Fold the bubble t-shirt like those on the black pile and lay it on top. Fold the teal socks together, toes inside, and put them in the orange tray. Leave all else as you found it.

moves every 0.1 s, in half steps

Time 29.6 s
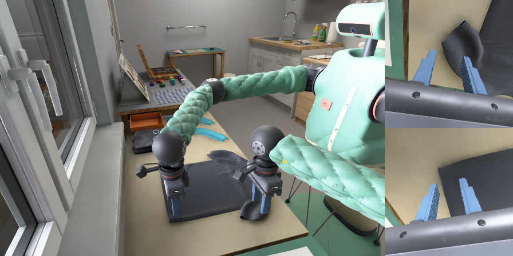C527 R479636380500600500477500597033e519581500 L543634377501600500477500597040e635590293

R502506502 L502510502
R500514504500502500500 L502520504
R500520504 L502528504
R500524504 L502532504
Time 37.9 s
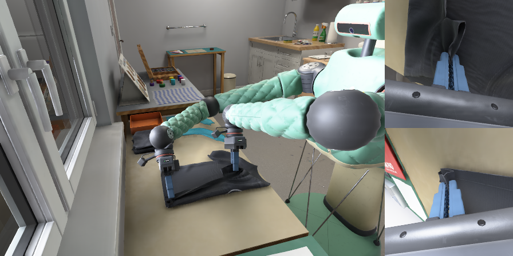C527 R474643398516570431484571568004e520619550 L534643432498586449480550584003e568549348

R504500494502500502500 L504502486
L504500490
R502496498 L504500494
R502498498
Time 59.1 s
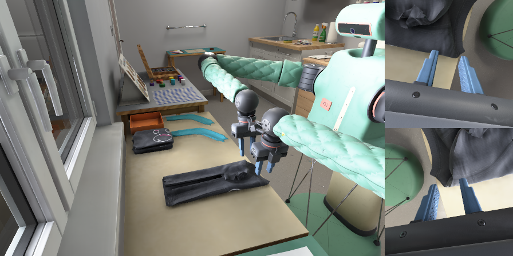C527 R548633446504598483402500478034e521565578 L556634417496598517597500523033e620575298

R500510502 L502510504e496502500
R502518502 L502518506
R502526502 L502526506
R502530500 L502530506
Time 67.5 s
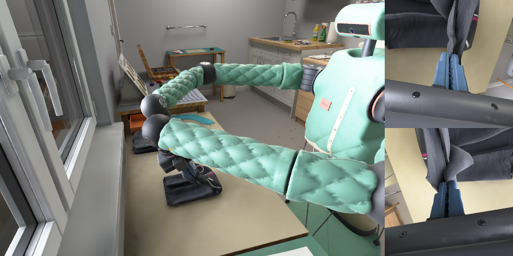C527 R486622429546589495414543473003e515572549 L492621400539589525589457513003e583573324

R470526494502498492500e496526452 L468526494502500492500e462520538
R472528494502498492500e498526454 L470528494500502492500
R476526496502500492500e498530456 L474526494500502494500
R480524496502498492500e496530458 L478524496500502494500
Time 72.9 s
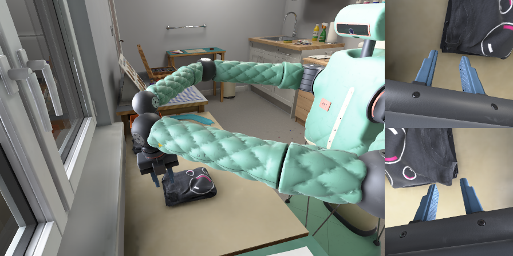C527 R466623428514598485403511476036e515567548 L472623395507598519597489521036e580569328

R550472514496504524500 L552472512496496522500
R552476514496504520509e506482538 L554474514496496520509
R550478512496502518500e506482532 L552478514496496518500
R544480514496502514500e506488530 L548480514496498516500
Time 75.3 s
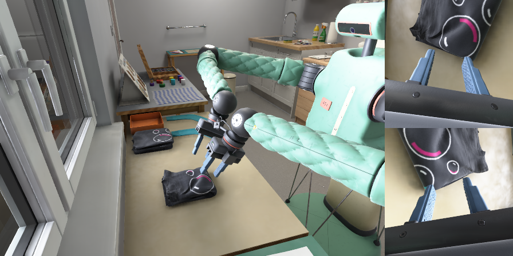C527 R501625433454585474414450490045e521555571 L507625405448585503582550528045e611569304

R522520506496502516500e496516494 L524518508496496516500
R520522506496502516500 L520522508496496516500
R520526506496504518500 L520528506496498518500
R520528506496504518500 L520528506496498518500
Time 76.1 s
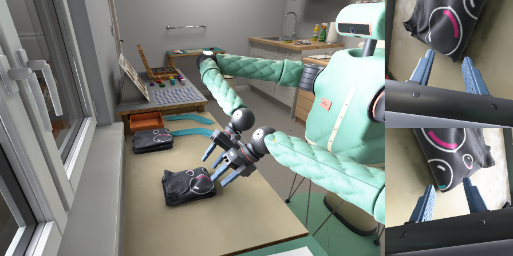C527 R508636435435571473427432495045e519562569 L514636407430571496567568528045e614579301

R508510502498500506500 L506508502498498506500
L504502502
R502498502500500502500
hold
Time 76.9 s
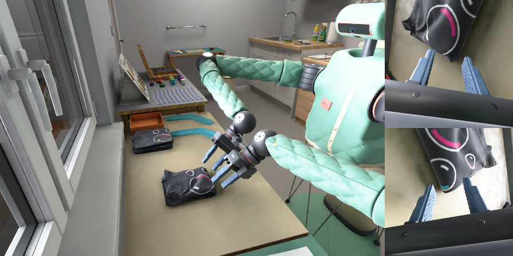C527 R508637435434570472428430496045e518564568 L514637407429570496566569528045e614581301

R494508502e498506496 L492508502
R492508500 L490510502
R490510500 L490510502
R490508500 L490508502
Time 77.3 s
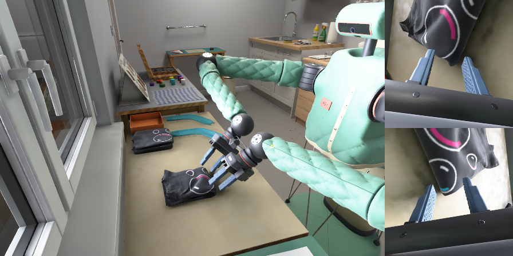C527 R506640435434570472428430496045e518564568 L512640407429570496566569528045e613582302

R492508500500500500494 L490508502500500502494
R492504500 L492506500
R492504500500500500488 L494504498500500500488
R492502500 L492502498
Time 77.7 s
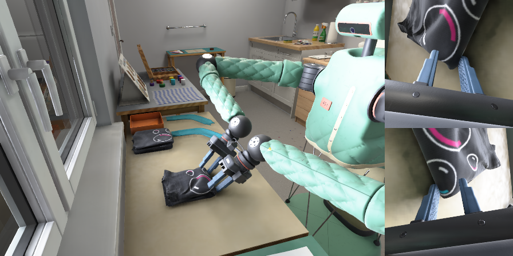C527 R504642434434570472428430496033e518566568 L510641407428570496566570528033e612583302

R492502500500500500494 L492500500500500500494e490496506
R494502500 L492500500e492498504
R494502500498500500493 L494500500500500500492
R496502500 L496504500
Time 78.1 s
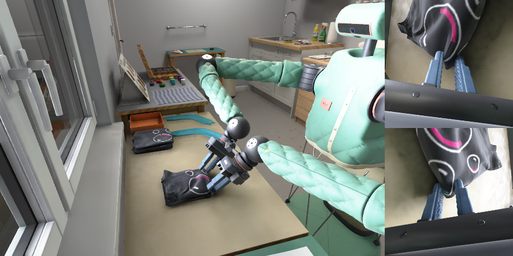C527 R502643434434570472428430496020e518567568 L508642406428570496566570529019e612582303

R496500500500502500494 L496502502500500500494
R496502502 L498502502
R496502502500500500495 L498502500498500500495
R498504502 L498504500
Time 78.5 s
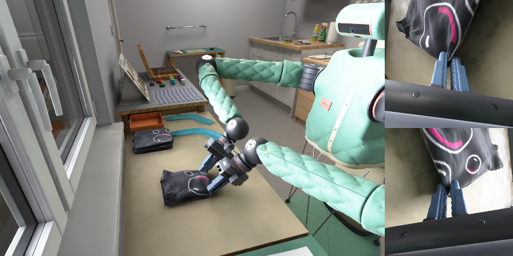C527 R501643434434570472428431496009e518567568 L507643406428570496566570528007e611583303

L498502502
R500502500
hold
R500498502500500500495 L500498502500500500495
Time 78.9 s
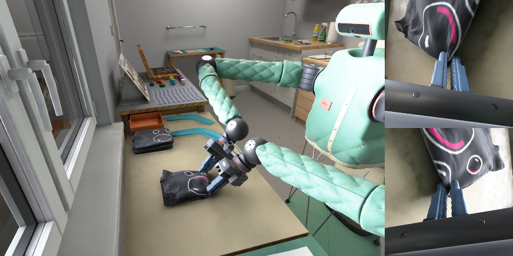C527 R501644433434570472428430496006e518568567 L507644406428570495566570528005e611583303

R500498502
L500500502
hold
hold
hold
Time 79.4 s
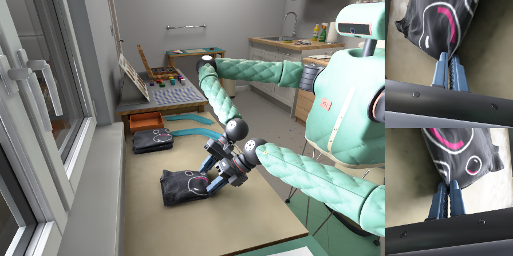C527 R501644434434570472428430496006e518568567 L507644406428570496566570528005e611583303

R500494502 L500492500
R498488502 L498486500
R494476500e500488500 L494476500
R490466500e502482498 L492468500
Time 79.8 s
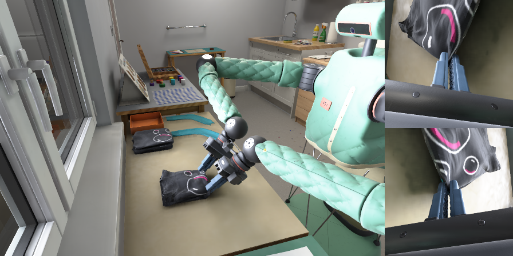C527 R500641433434570472428431496006e518566568 L506641406428570496566570528005e611582303

R488456498e502480500 L488458498
R488454498e504478498 L486452498
R484448498 L484444498
R484448498 L486448498
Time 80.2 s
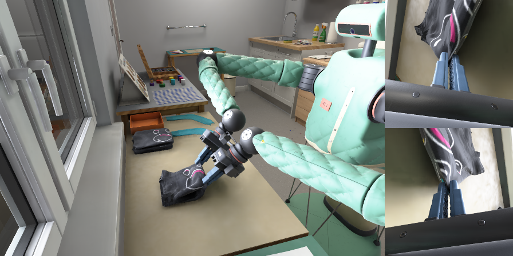C527 R497632433434570472428431496006e519560568 L503632405429570496566569528005e611578303

R480446498 L482446498e490476508
R482450498 L482452498e492478504
R480452500 L480452498e492480504
R480452498 L480452498e490484506
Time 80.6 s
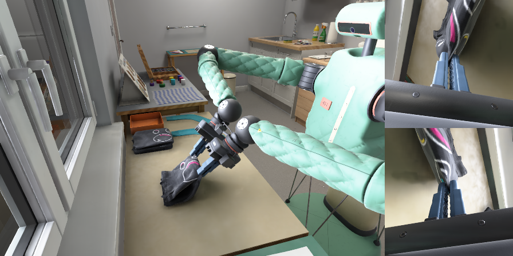C527 R492622432434570472428431496006e520555569 L499622404429570496566569528005e610572304

R478452498 L480452498e490484506
R476446498 L476446496500500502500e490480508
R476446498 L474446498e486476512
R474448500 L474446500e484482512
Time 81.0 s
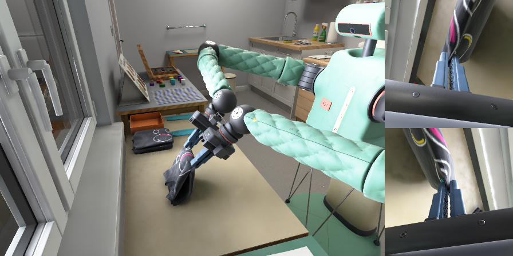C527 R487612431434570472428431496006e521550570 L493612403428569496566570528005e609568305

R470448500 L470444498e482480514
R470448500 L470448500
R470452500 L470454500
R470456500 L470458500
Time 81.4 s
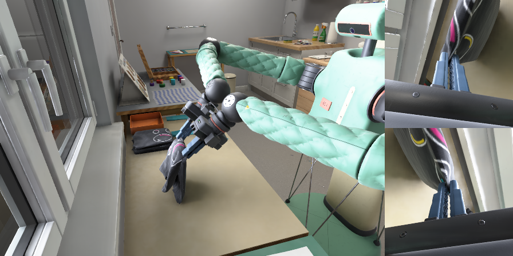C527 R482604430434570472428431496006e523546570 L488604403428569496566570528005e606563307

R470464502 L470464500
R472472502500500502500 L472470502
R472476508 L472476506
R470480512e500500502 L470480512
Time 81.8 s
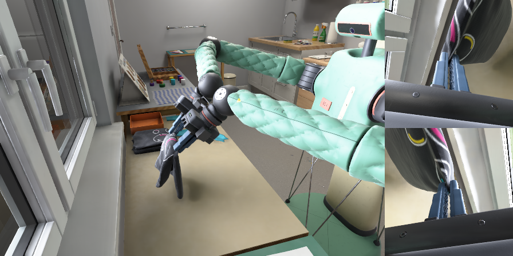C527 R475598431434570472428430496006e523544571 L481598403428570496566570528005e603561310

R468482522 L468482522
R466482532 L466482532
R466486542 L466484540
R462486546 L464486546e448492544
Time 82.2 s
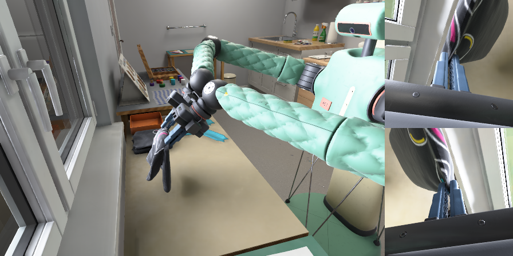C527 R467595437434570472428430496006e525544576 L473595410428570496566570528005e596559315

R460486552 L462486552
R460486556e510508538 L460486556
R462486560 L462488560
R464488560 L462490560
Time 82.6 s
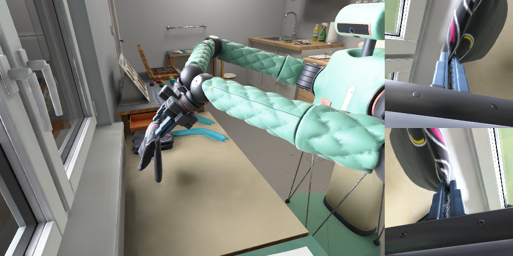C527 R459593448434570472428430496006e527544584 L465593421428570496566570528005e586556325

R464492560 L464490558
R462492560 L464492558e446502558
R466494556 L466492554e452498556
R468494554 L468494552
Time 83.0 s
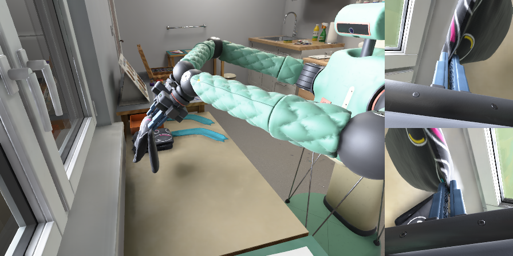C527 R451592460434570472428430496006e530547593 L457592433428570496566570528005e576555335

R470496552e508512524 L470496550
R472496548e508508522 L472496550
R470496550 L470496550
R470496554 L470496554
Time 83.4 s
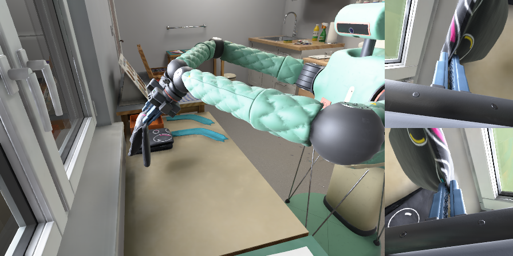C527 R444592471434570472428430496006e534548600 L450592443428570496566570528005e569554345

R468496558 L468498558
R470496558 L470496558e460506564
R470496558 L470496558e460504568
R470496560 L470494558
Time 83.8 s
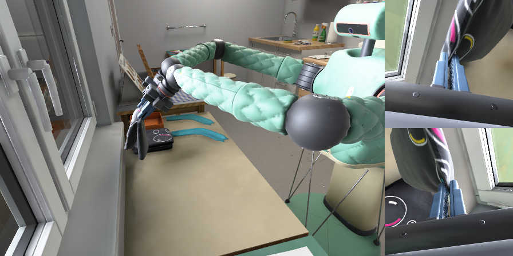C527 R437592484434570472428430496006e537551608 L443592456428570496566570528005e562554357

R470496560e510514522 L470496558
R470498560e510512520 L470498558
R472496556e508512516 L472496556
R472496554e506514514 L474496554
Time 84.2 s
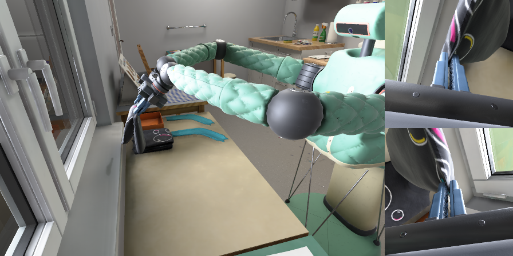C527 R431593496434570472428430496006e541552614 L436592468428570496566570528005e555555369

R474496550 L476496550
R478496548 L478496546
R482496544 L480498542
R482496538 L482496538
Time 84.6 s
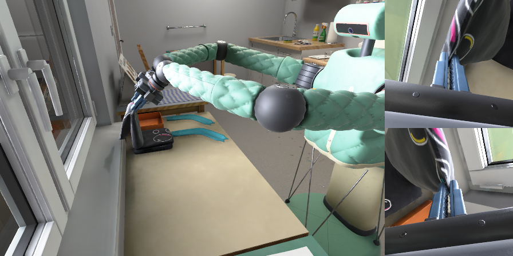C527 R426593506434570472428430496006e543554618 L431593478428570496566570528005e551555380

R484496532 L486496532
R490496526 L490496524e486506544
R494494516 L494496516e490506534
R498494510 L498494510
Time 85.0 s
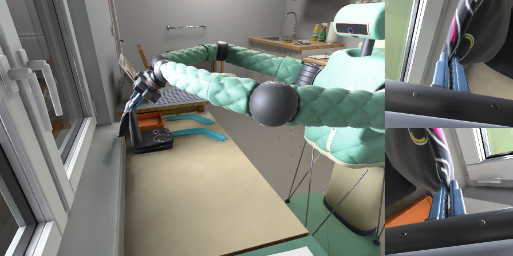C527 R423593511434570472428430496006e544555620 L429592483428569496566570528005e549555386

hold
hold
R502496498
hold
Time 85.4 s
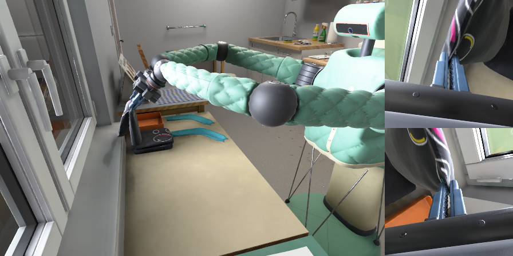C527 R423593511434570472428430496006e545556621 L429592483428569496566570528005e549555387

hold
hold
R502496498
R504494496 L504496494
hold
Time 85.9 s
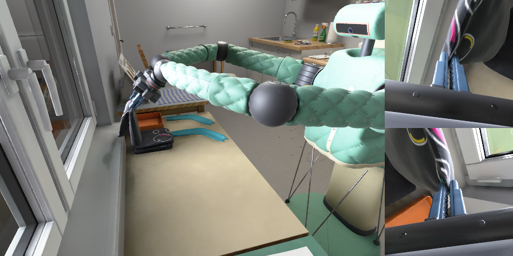C527 R423593511434570472428430496006e544556620 L429592483428569496566570528005e549555387

hold
R502496498
L502496500
hold
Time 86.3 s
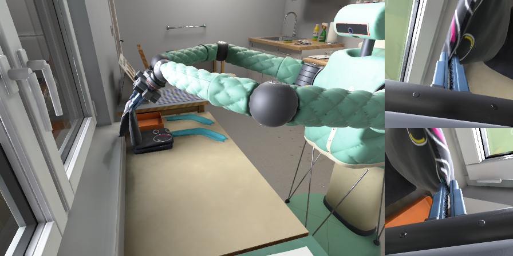C527 R423593511434570472428430496006e544555620 L429592483428569496566570528005e549555387

hold
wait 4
R500502498 L502502498
R498508498 L500508498
R496516498 L498516496
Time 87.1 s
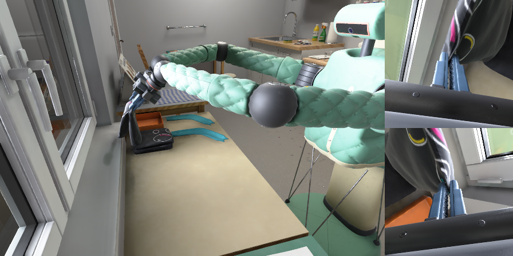C527 R422594510434570472428430496006e544556620 L428594483428569496566570528005e549556387

R494520498e486508484 L496520496
R494522496 L496522496
R496520496 L500520498
R504518500 L506516498
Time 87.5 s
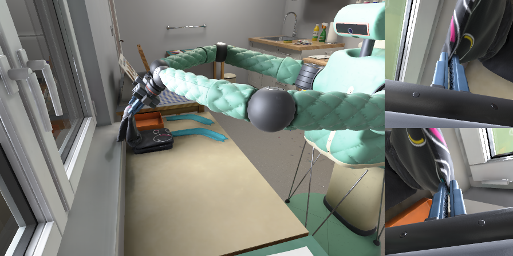C527 R421599510434570472428430496006e543557619 L427599482428569496566570528005e549559387

R510514502 L512514500
R518510504 L518510502
R524508504 L524510504
R530508504 L528510504
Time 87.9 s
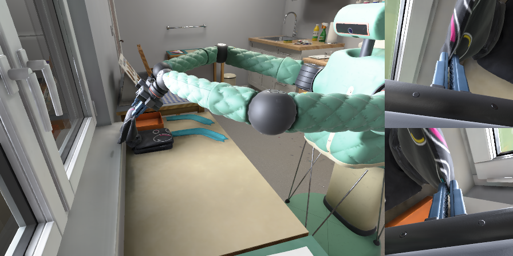C527 R424602511434569472429430496006e544559621 L431602483428569496566570528005e549560385

R530510504 L530510504
R530512506 L530510504e498508502
R530512506 L530512506
R530514504 L530514506
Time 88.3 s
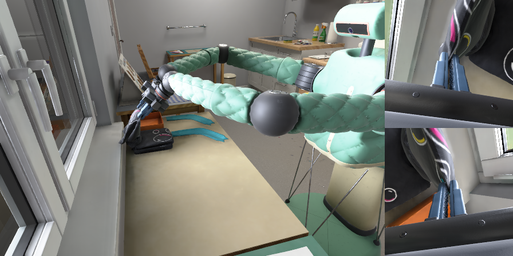C527 R430605512434569472429430496006e547560625 L437605485428569496566570528005e549560383

R530518504 L530520504
R530522506 L530524504
R532524506e506514510 L532524504
R532524506e504510506 L534524506
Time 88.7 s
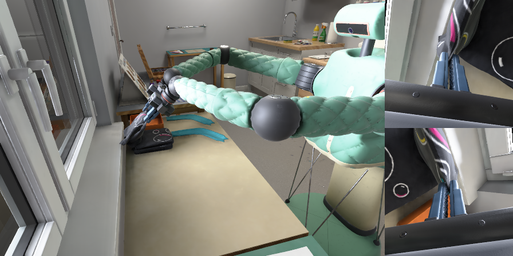C527 R436611514434569472429430496006e550562628 L443610486428569496566570528005e550562381

R532524506 L532522506
R528522504 L528522506
R526520504 L524518504
R520512502 L518514502
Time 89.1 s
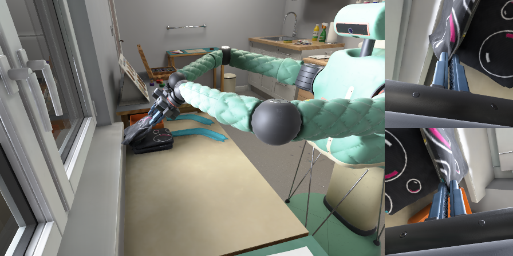C527 R441616515434570472429430496006e552564631 L448615487428569496566570528005e550565380

R514506502 L512508500
L508502498
hold
hold
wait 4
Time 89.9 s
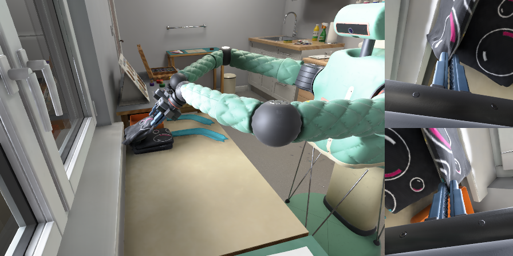C527 R442616515434570472428430496006e553565632 L449616487428569496566570528005e550565379

hold
R508502500 L508502500
R512508502 L514508502
R520516504 L522516504e496512508
R526520504 L526520504
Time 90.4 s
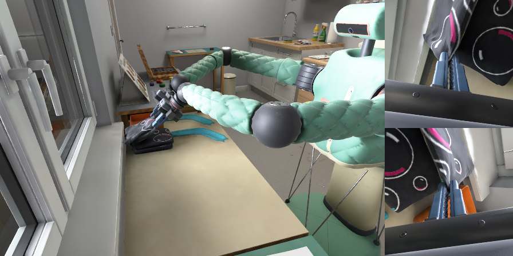C527 R444619516434570472428430496006e554566633 L451619488428569496566570528005e550566379

R532526504 L530526504
R534528506 L532530506
R530528506 L530528506
R526526504e502512504 L528524506
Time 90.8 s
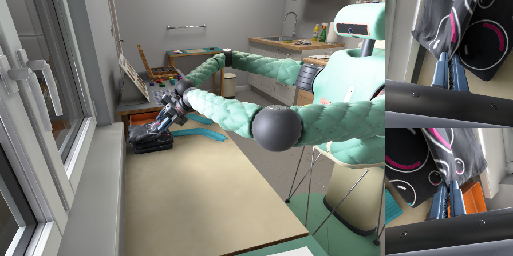C527 R450624517434569472429430496006e556569636 L456624489428569496566570528005e550569378

R522524502e500510502 L524524502
R520520502e500512502 L520522502
R518520504e498512498 L518522502
R516520504 L516520502
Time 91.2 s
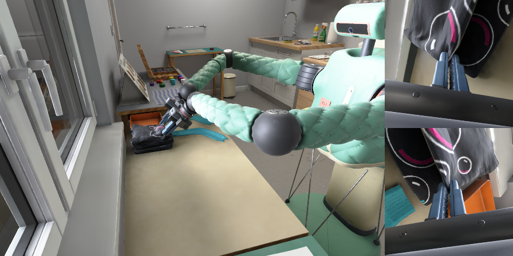C527 R454630518434570472428430496006e558571638 L460630490428569496566570528005e550571378

R516518502 L516520502
R516518502 L516518502
R514516502 L514516502e496516508
R512516500 L512514502e496510510
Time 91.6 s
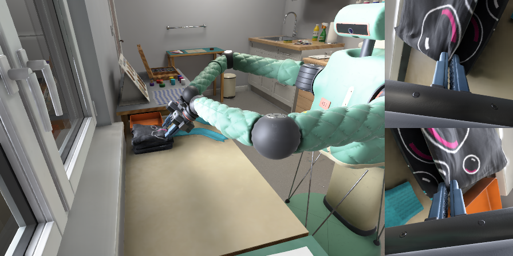C527 R457634518433569472429430496006e559572639 L463634491428569496565570528005e550574378

R510512500 L510512502
R508512500 L508510500
R502510500
hold
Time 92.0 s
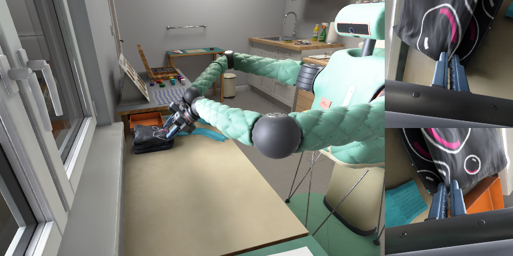C527 R458635519433569472429429496006e559573640 L464636491427569496565571528005e550574378

hold
hold
hold
hold
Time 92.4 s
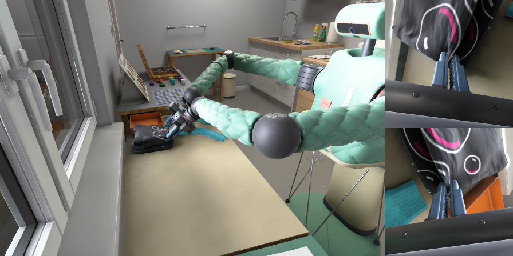C527 R458635519433569472429429496006e559573640 L464636491427569496565571528005e550574378

hold
hold
hold
hold
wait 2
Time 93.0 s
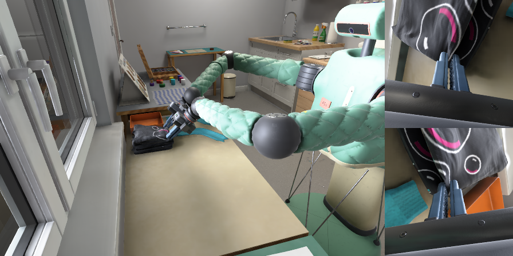C527 R458635519433569472429429496006e559573640 L464636491427569496565571528005e550574378

hold
hold
hold
hold
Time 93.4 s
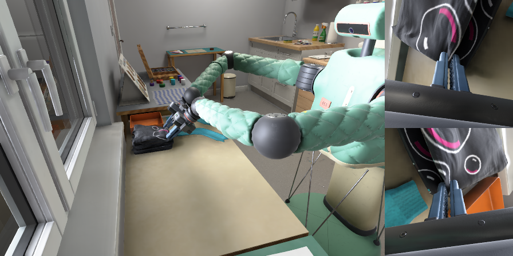C527 R458635519433569472429429496006e559573640 L464636491427569496565571528005e550574378

hold
hold
hold
hold
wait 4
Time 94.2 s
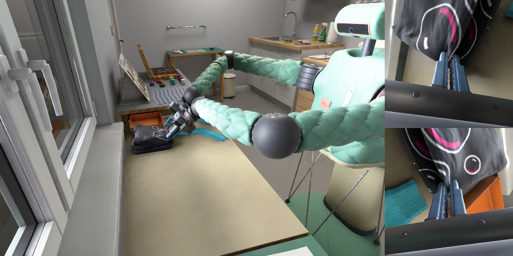C527 R458635519433569472429429496006e559573640 L464636491427569496565571528005e550574378

hold
hold
hold
hold
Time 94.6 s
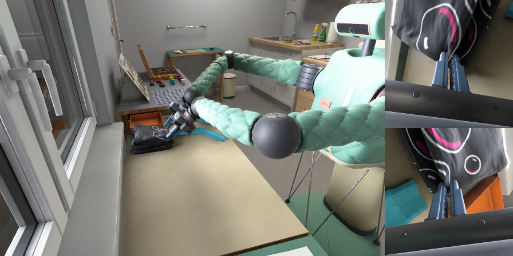C527 R458635519433569472429429496006e559573640 L464635491427569496565571528005e550574378

R500502498 L502498500
R504494498 L504494500
R506494500 L508492500
R510496502 L512494500
